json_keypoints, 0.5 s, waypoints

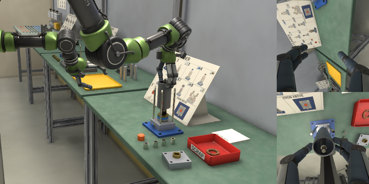R 585 8 210, 0 0 -100, -2 -100 0, 49, tips 0 -33 145, 12 33 146, -12 34 147. L 362 228 187, 81 13 -56, -58 28 -77, 80, tips 0 49 145, 12 -48 147, -12 -48 147. Base. Camera -93 -1100 569, 43 85 -30, 90 -44 4
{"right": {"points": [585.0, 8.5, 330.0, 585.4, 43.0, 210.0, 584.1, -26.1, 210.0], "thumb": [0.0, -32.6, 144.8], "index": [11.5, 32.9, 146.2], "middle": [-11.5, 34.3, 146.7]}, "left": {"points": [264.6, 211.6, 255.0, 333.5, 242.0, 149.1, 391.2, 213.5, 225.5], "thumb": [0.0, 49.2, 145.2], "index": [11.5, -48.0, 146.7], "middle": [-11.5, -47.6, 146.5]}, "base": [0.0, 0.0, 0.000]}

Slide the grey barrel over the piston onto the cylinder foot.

{"right": {"points": [583.9, 8.3, 312.9, 584.5, 35.6, 193.0, 583.9, -18.5, 192.9], "thumb": [0.0, -17.1, 141.1], "index": [11.5, 19.4, 143.4], "middle": [-11.5, 18.7, 143.7]}, "left": {"points": [264.5, 212.0, 254.8, 333.3, 242.6, 148.8, 391.2, 213.9, 225.5], "thumb": [0.0, 49.4, 145.2], "index": [11.5, -47.6, 146.4], "middle": [-11.5, -47.3, 146.4]}, "base": [0.4, -0.1, 0.000]}
